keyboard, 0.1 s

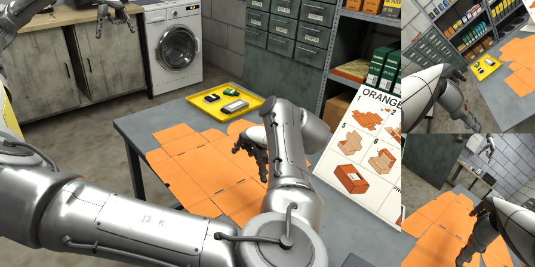R 111 541 673, -12 97 19, -53 -23 82, 71, tips 9 -10 133, 16 108 136, 7 47 80, -11 43 71. L -303 313 1131, 0 100 0, -84 0 -54, 74, tips 9 10 133, 17 -112 134, 7 -47 80, -11 -44 72. Base. Camera 667, -1 55 84, 100 3 0

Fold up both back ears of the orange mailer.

R> d5 f5 w3 x5 thumb 1 5 1 index 0 -6 2 L> d5 f6 s2 e1 x6 thumb 1 -5 1 index 0 8 0
